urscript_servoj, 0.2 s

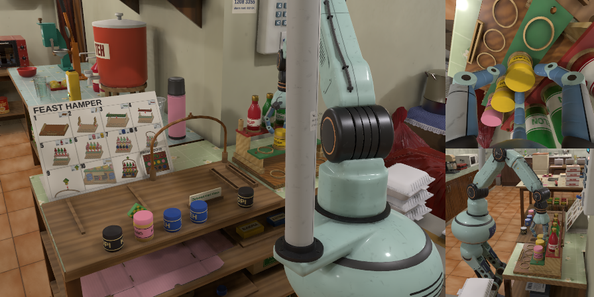R joints 28 33 94 5 47 -30, 460 -254 149, 0 1 -100, 100 -3 0, 52, tips 0 -34 147, 30 17 146, -29 17 147. Torso joints 282. Base. Camera -491 666 634, 75 -52 -40, -56 -83 3
servoj([0.4952, 0.5803, 1.6331, 0.0924, 0.8165, -0.5272])
rq_move(162)
set_thumb([0.000, -0.034, 0.147])
set_index([0.030, 0.017, 0.146])
set_middle([-0.029, 0.017, 0.147])
set_torso([0.282])
set_base([0.000, 0.000, 0.0000])

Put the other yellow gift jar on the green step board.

servoj([0.4958, 0.5544, 1.6335, 0.0905, 0.8410, -0.5248])
rq_move(132)
set_thumb([0.000, -0.042, 0.147])
set_index([0.036, 0.021, 0.146])
set_middle([-0.037, 0.021, 0.147])
set_base([0.000, 0.000, -0.0001])
